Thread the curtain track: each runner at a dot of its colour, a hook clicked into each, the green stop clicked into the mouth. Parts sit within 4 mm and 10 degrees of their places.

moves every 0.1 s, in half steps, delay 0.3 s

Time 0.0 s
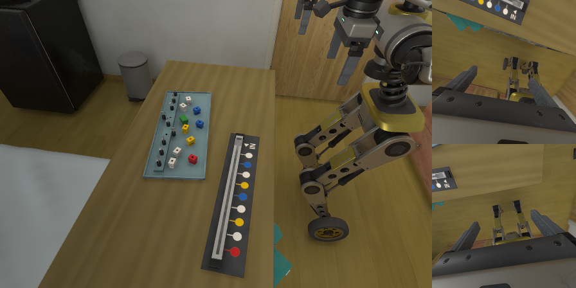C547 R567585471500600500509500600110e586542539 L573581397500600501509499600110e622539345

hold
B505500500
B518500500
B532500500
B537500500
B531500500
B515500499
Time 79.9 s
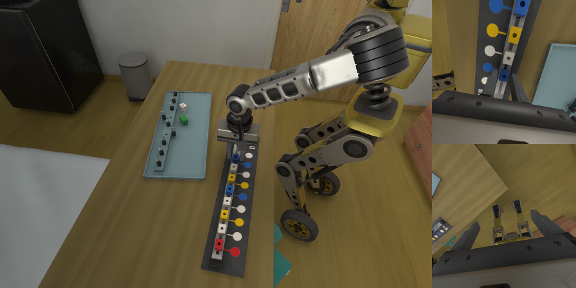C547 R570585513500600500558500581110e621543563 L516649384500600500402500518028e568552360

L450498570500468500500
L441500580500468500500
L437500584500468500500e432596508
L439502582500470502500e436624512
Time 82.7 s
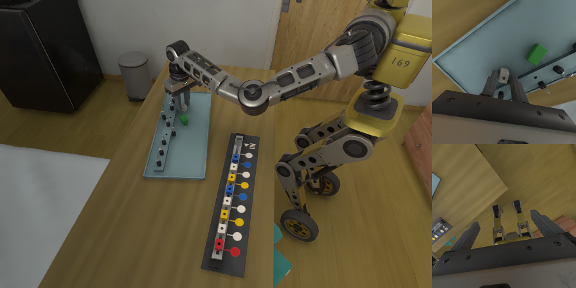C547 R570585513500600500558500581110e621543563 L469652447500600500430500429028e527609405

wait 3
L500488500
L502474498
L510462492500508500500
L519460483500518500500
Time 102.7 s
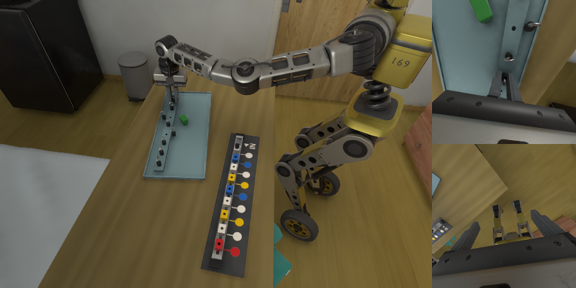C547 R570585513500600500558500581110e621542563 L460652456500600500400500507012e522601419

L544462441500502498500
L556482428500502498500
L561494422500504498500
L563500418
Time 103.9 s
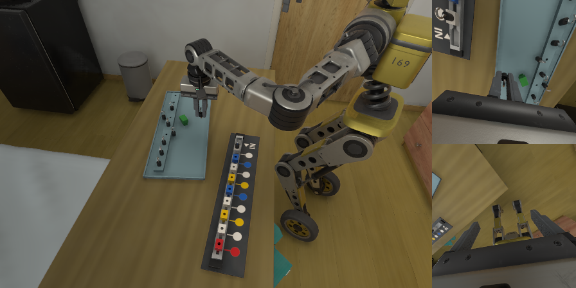C547 R570585513500600500558500581110e621543563 L490637416499600500401499513012e544587368

L561502418500504498500
L556506426500504500500
L550510434
L536516453500502500500
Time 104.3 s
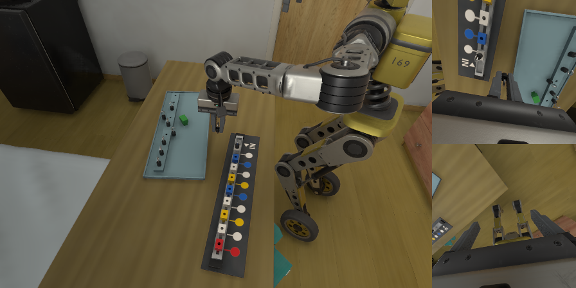C547 R570585513500600500558500581110e621543563 L504637399500600500401500515012e561565358

L521522471500504498500
L510520488
L502512496
hold
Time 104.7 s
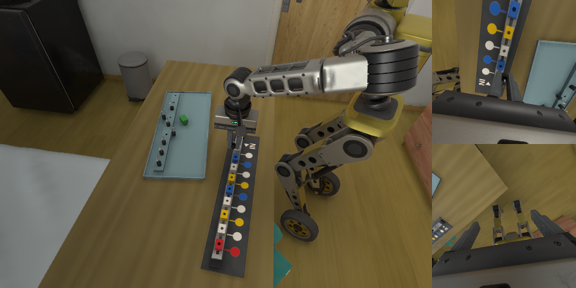C547 R570585513500600500558500581110e621542563 L514640385499600500401499517012e574555356

L500502500
hold
hold
hold
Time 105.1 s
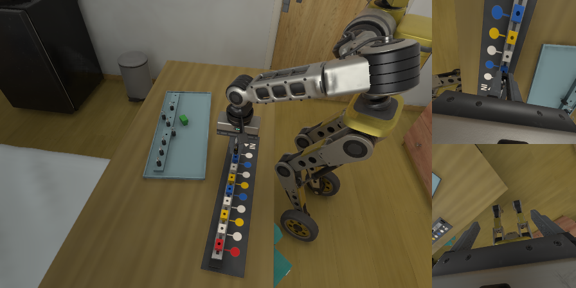C547 R570585513500600500558500581110e621542563 L516643383500600500402500518012e574555356

L500504504
L502506506
L502510504
L500512502
L500512500
L500510500
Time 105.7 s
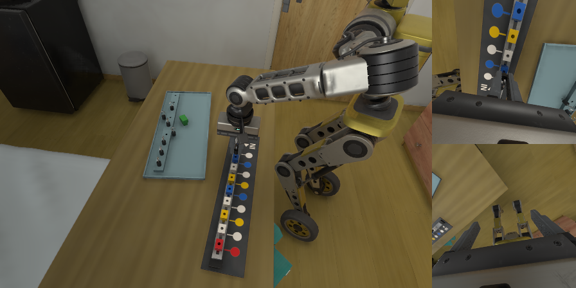C547 R570585513500600500558500581110e621542563 L516644384500600500402500519012e574555356

L500510500
L500512500
L500512500
L500510500
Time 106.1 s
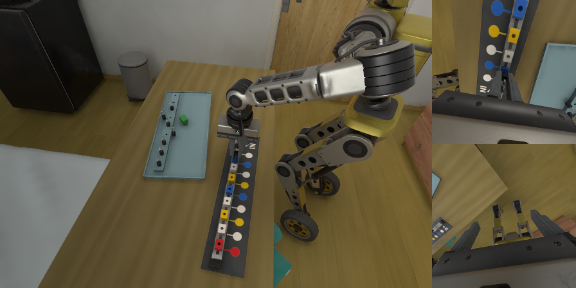C547 R570585513500600500558500581110e621542563 L516646384500600500402500519012e572556356

L500510500
L500514500
L500516500
L500512500500500500500
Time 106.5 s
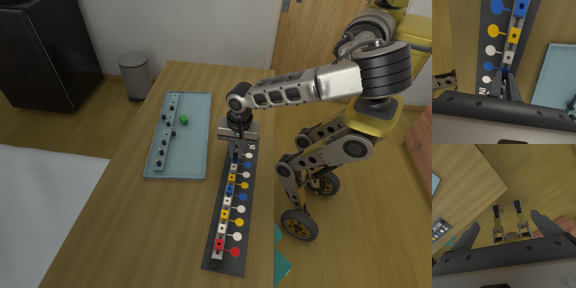C547 R570585513500600500558500581110e621542563 L516648384500600500402500518012e572557356

L500506500
L500502500
L500498500
L500496500
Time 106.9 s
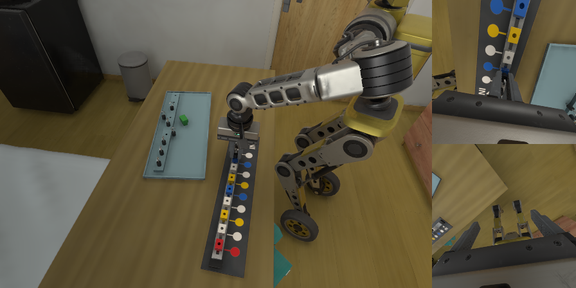C547 R570585513500600500558500581110e621542563 L516648384500600500402500518012e571557356

L500496500
hold
hold
L500502500
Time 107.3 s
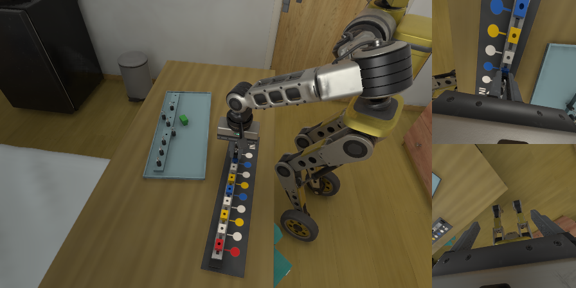C547 R570585513500600500558500581110e621543563 L516648384500600500402500518012e572557356

L500506500
hold
L500504500500500500512
hold
L500502500
hold
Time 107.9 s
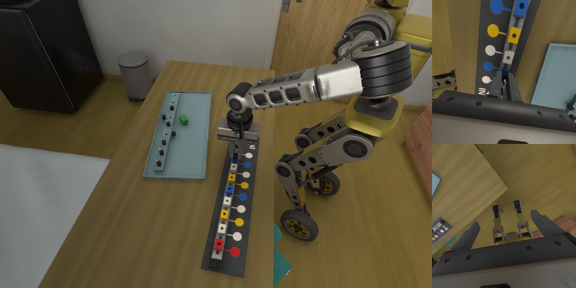C547 R570585513500600500558500581110e621542563 L516648384500600500402500518012e571557356

L500496500
L500486500
L500472500
L498448502500502500500
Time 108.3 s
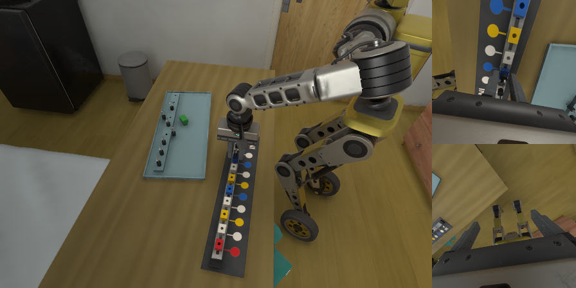C547 R570585513500600500558500581110e621542563 L516649384500600500402500518024e571557356

L494430506500506500500
L481432521500518500500e502504498
L465446535500528500500
L448468556500532500500
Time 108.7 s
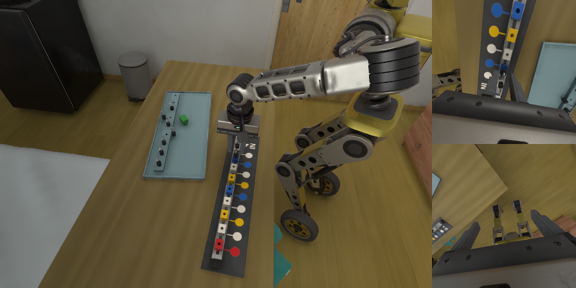C547 R570585513500600500558500581110e621542563 L515640384500600500402500520024e574555356

L436488568500534500500
L428498576500536500500
L426500576500534500500
L426500576500534500500
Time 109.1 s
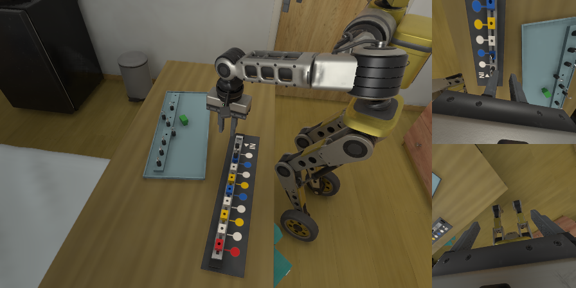C547 R570585513500600500558500581110e621542563 L507630394500600500408500540024e569558357

L426502576500534500500
L427506578500534502500e415616589
L429508580500534502500e425580600
L429514580498536502500e435546602
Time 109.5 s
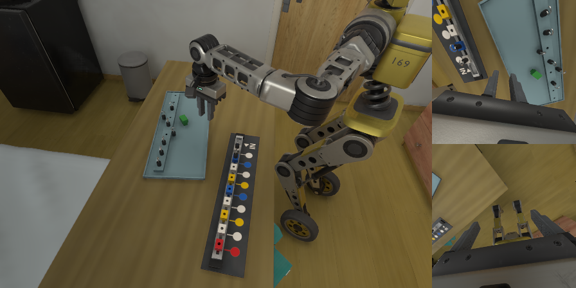C547 R570585513500600500558500581110e621542563 L491630410500600500422500562024e549579363

L429524580498536500500e443516600
L427532578500536502500
L428536574500536504500
L440534562500536502500
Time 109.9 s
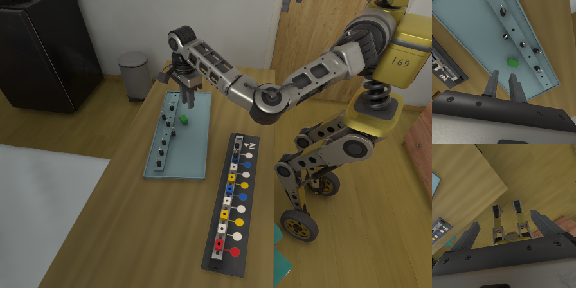C547 R570585513500600500558500581110e621542563 L475633427501600500441500580024e532598384

L455528545500534502500
L473520525500524504500
L486512510500516504500
L494504502
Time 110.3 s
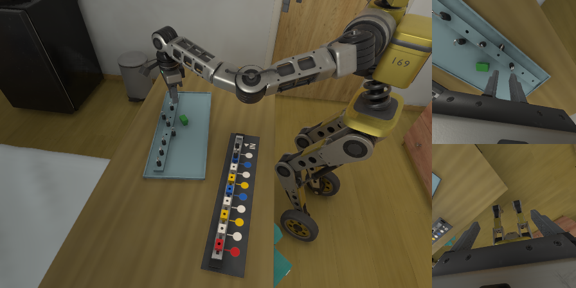C547 R570585513500600500558500581110e621542563 L462640442502600500464500593024e524598406

hold
L498500498
hold
L500504500
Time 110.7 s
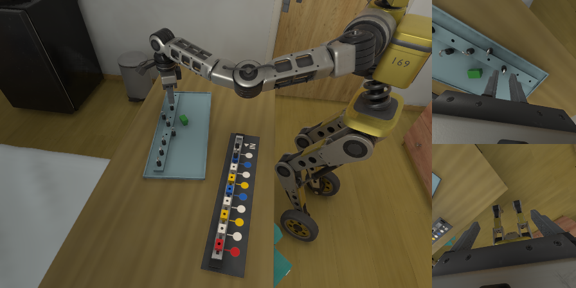C547 R570585513500600500558500581110e621542563 L459642445500600500474500596024e522598411

L500522500500506500500
L500542500500510500500
L500548500
L498538500
L500522500
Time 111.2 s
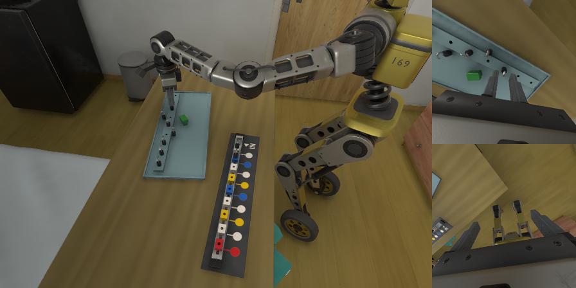C547 R570585513500600500558500581110e621542563 L459645445500600500476500597024e523598411

L500510500
hold
hold
L500500502500500500476
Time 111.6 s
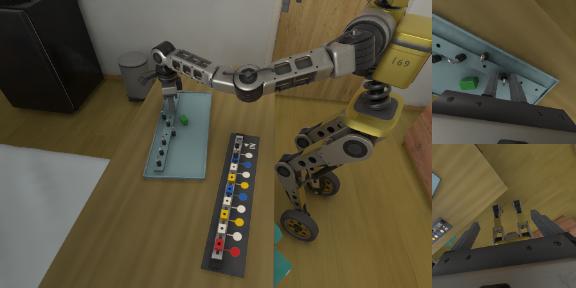C547 R570585513500600500558500581110e621542563 L459652445500600500478500597024e523601411

hold
L500500500
hold
hold
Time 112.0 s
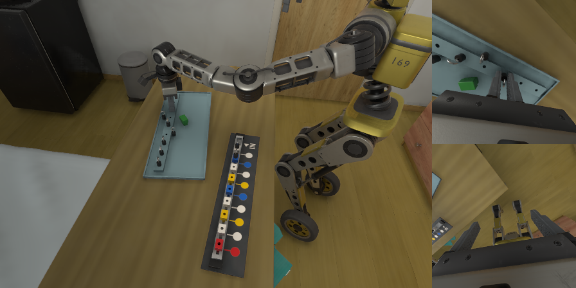C547 R570585513500600500558500581110e621542563 L459653445500600500478500597012e523601411

hold
L500486500
L502472498
L508452490500492500500
L515442479500484500500
L529452461500476500500
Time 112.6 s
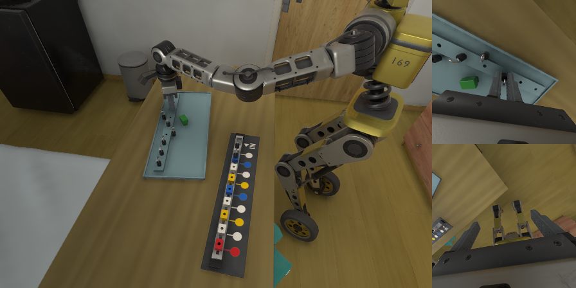C547 R570585513500600500558500581110e621542563 L459651445500600500478500597012e523601411

L544470443500470500500
L554488428500468498500
L559498422500470498500
L561502420500470498500
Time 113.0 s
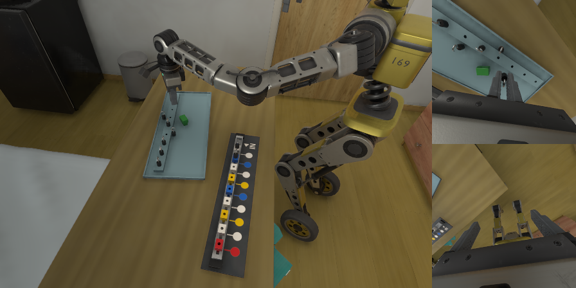C547 R570585513500600500558500581110e621542563 L464640438499600500464500593012e524598404

L561500420500468498500
L561500420502468498500
L561500422502468500500
L563500422500468500500
